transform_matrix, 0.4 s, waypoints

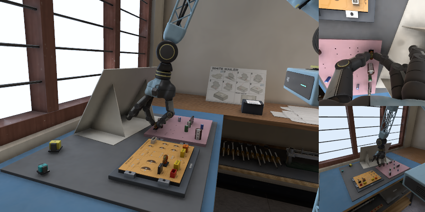R 632 52 68, 9 1 -100, 99 4 9, 5, tips 0 -16 175, 30 107 171, 0 12 177, -30 107 170. Base. Camera 346 827 330, 33 -92 -23, -94 -35 6
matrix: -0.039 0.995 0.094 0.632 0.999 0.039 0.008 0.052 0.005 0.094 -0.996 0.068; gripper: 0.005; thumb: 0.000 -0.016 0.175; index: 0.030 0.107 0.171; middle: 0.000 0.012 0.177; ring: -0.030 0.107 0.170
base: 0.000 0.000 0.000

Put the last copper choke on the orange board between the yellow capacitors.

matrix: -0.047 0.994 0.100 0.595 0.999 0.047 0.007 0.103 0.002 0.100 -0.995 0.104; gripper: 0.000; thumb: 0.000 -0.008 0.172; index: 0.030 0.100 0.175; middle: 0.000 0.000 0.172; ring: -0.030 0.095 0.175
base: 0.000 0.000 0.001
